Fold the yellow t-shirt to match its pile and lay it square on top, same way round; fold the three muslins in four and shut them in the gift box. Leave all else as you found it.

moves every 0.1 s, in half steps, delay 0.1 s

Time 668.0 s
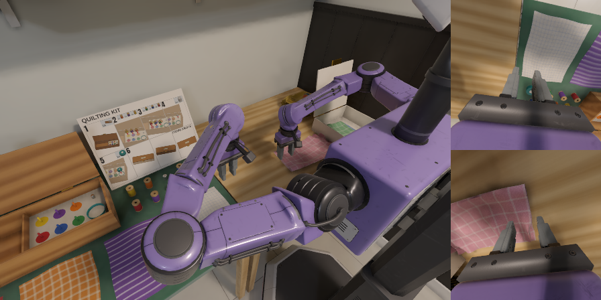C542 R564671428507600503408508461044e635593455 L501636370500600500416500446028e480587289

R498536500
R500526500
R500514500
R500508500
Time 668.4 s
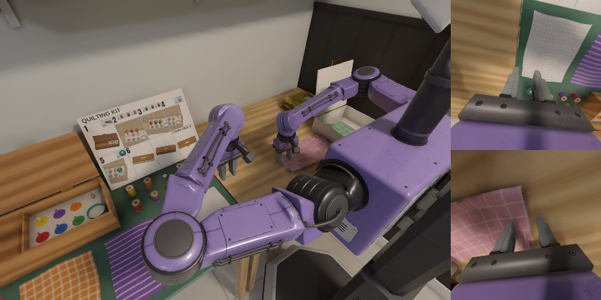C542 R563677428507600503408508461044e634597454 L501636370500600500416500446028e480587289

hold
hold
R504506502500500500494
R508506503
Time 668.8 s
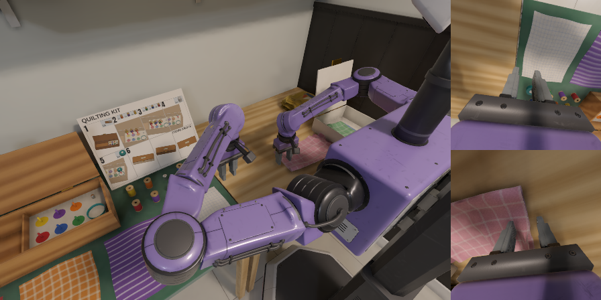C542 R563678428506600503408507461038e634597454 L501636370500600500416500446028e480587289

R513506505500500498494
R517506506
R521506508502500498494
R523506510
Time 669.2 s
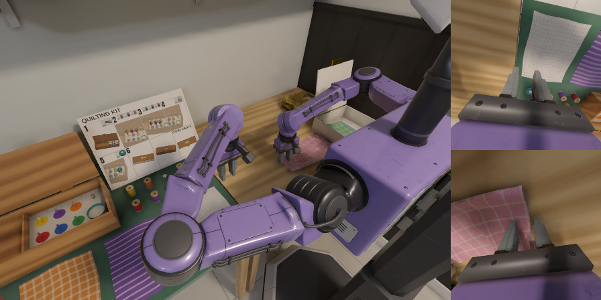C542 R564678428506600503408507461027e635597455 L501636370500600500416500446028e480587289

R521506510502500498494
R519506508
R515504506500500496494
hold
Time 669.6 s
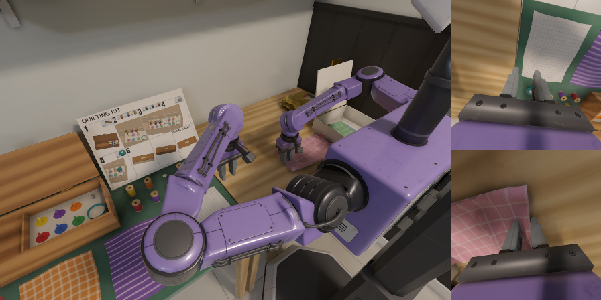C542 R567678429506600503408507461016e638597455 L501636370500600500416500446028e480587289

R508504503500500498494
hold
R504504502502500498497
hold
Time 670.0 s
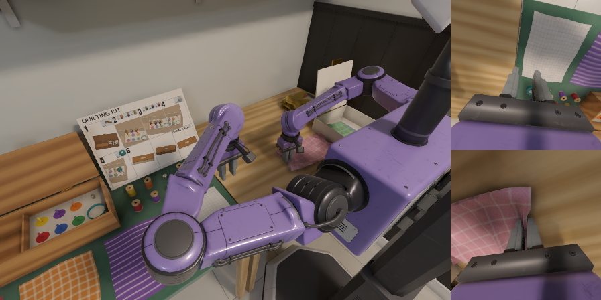C542 R567678429506600503408507461010e639597455 L501636370500600500416500446028e480587289

R502504502500500498497
hold
hold
hold
R504498502500500500497e508506501
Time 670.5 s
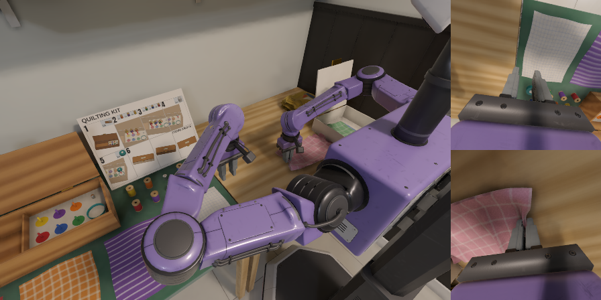C542 R568678430507600503408508461008e638596455 L501636370500600500416500446028e480587289

R508490503500500502504
R511480505500500502504
R513468505
R513460505498500502500
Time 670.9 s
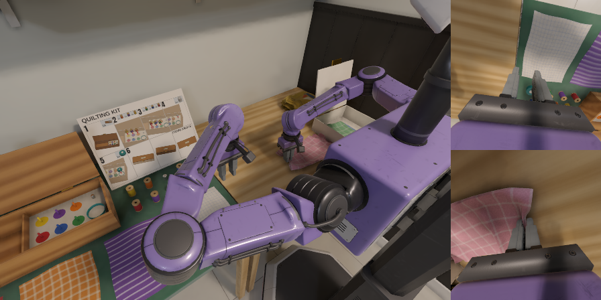C542 R568677430507600503408507461007e640597456 L501636370500600500416500446028e480587289

R511456505
R508466503498500502500
hold
hold
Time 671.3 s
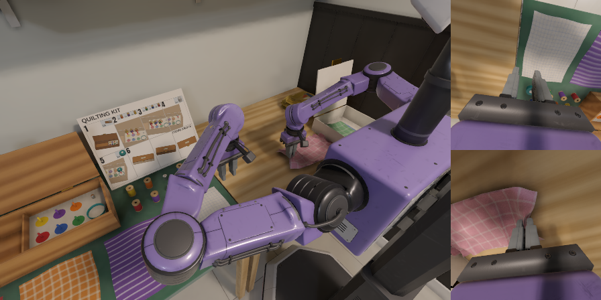C542 R570671431505600502408506461007e643593456 L501636370500600500416500446028e480587289

hold
hold
R502494500500500500490
R506488501
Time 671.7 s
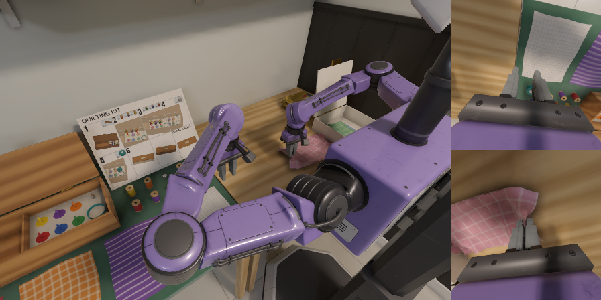C542 R570670431505600502408506461007e644592456 L501636370500600500416500446028e480587289

R511476505498500502500e522496502
R513466507498500504500
R515454508498498504500
R517450508
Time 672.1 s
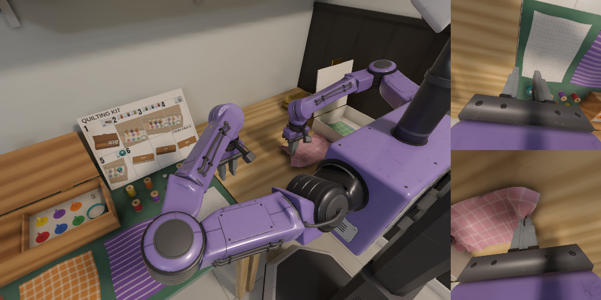C542 R572666431504600502408504461002e647591456 L501636370500600500416500446028e480587289

R513460505
R508476503500498500500
hold
hold
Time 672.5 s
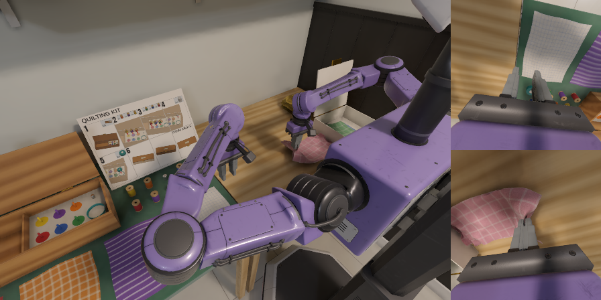C542 R574660432503600502409503460002e650588456 L501636370500600500416500446028e480587289

hold
R504480502
R511458505498500502500e518486496
R515440506e528478495
R517432508e532476495
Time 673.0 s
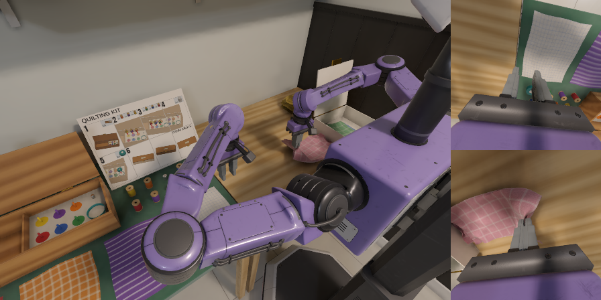C542 R575657433503600501409503459002e653586455 L501636370500600500416500446028e480587289

R517432506
R517430506498500502500
R515430504
R515430504
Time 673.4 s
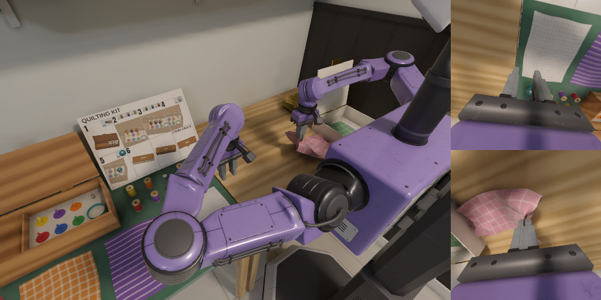C542 R577647434502600501409502459002e657582455 L501636370500600500416500446028e480587289

R515430504e521470490
R515430504e521472490
R515430504498500502500e523478489
R513430505e521472488
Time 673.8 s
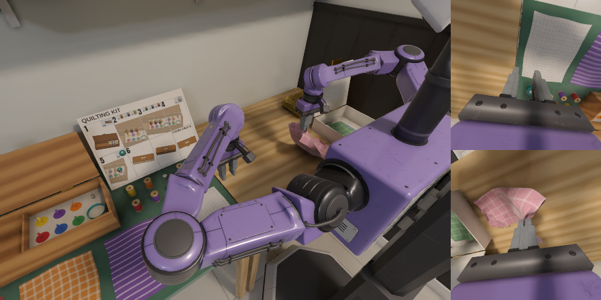C542 R579636434501600500409501459002e661577453 L501636370500600500416500446028e480587289

R510428503e517472488
R510428501
R508428501498500498500
R508428499
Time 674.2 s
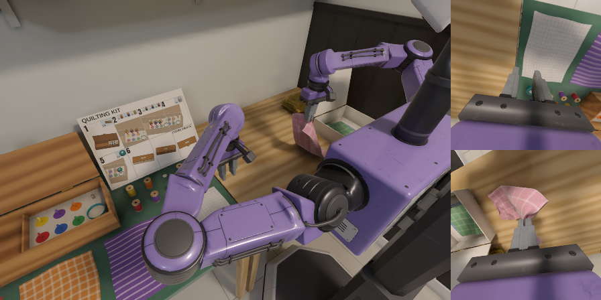C542 R581625435500600500409500459002e664573451 L501636370500600500416500446028e480587289

R508428499498500498500
R508428499e504470485
R508430499
R508430499500502500500
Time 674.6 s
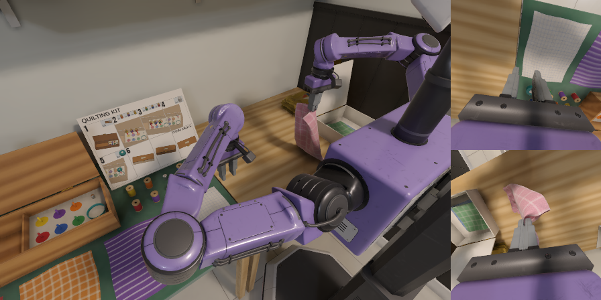C542 R582614435500600499409500459002e665567448 L501636370500600500416500446028e480587289

R508430497
R506434497500504500500
R504452498
hold
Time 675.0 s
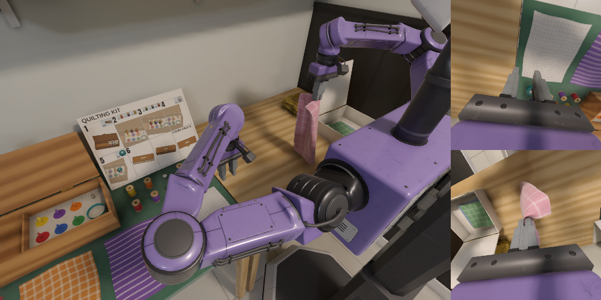C542 R584603435500600499408500460002e666562446 L501636370500600500416500446028e480587289

hold
hold
hold
hold
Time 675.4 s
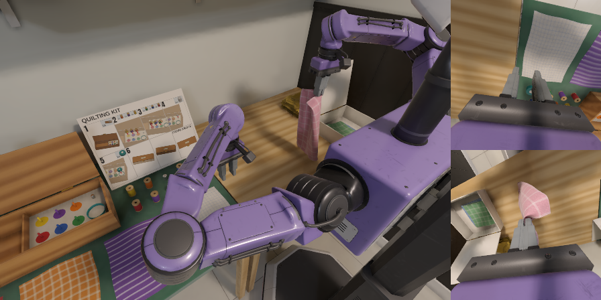C542 R584599435500600499408500461002e665560445 L501636370500600500416500446028e480587289

hold
hold
hold
hold
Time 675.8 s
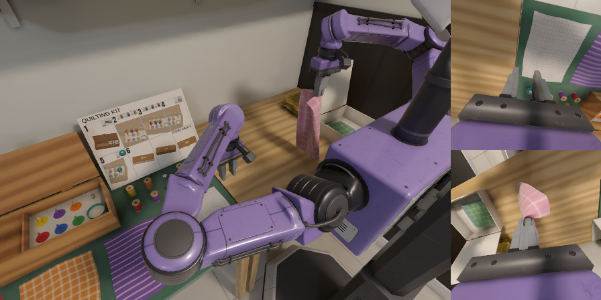C542 R584599435500600499408500461002e665560445 L501636370500600500416500446028e480587289

hold
hold
hold
hold
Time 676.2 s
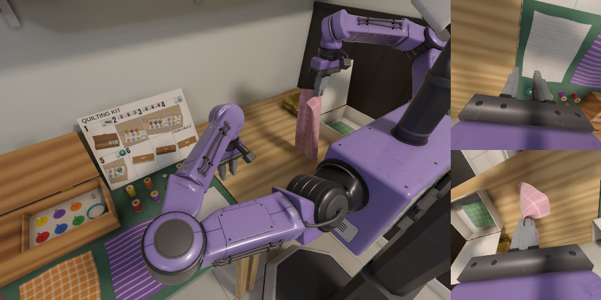C542 R584599435500600499408500461002e665560445 L501636370500600500416500446028e480587289

hold
hold
hold
hold
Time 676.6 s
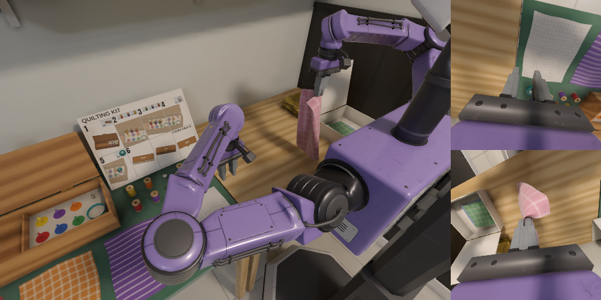C542 R584599435500600499408500461002e665560445 L501636370500600500416500446028e480587289

hold
hold
hold
hold
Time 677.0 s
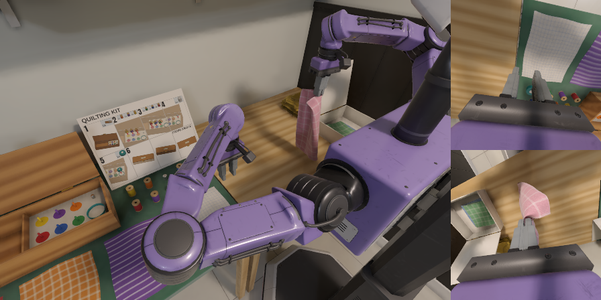C542 R584599435500600499408500461002e665560445 L501636370500600500416500446028e480587289

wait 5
R517500508e514512502
R532500519500498500500e530518503
R545502527e542524502
R552502533500496500500
R552504533
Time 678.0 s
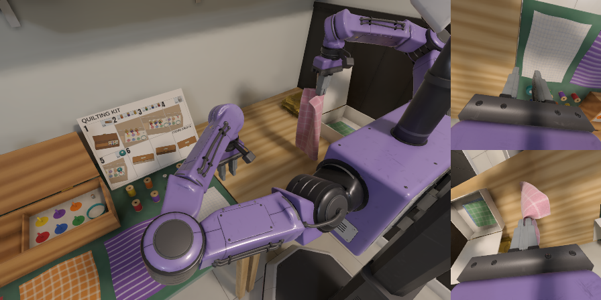C542 R588599437500600499408500460002e671563445 L501636370500600500416500446028e480587289

R550504531502496500500
R550504531
R550504531
R552504533500498500500
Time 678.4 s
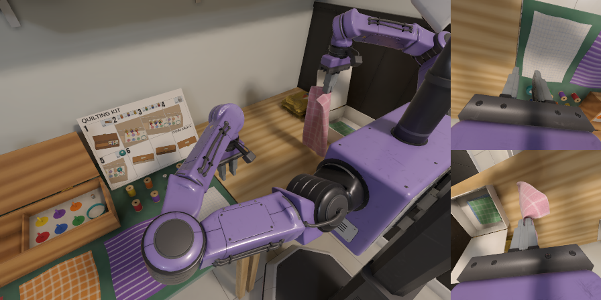C542 R595600442500600499409500459002e677565444 L501636370500600500416500446028e480587289

R552504533500498502500
R550506533500498502500e543534491
R550506531500498502500
R550508531
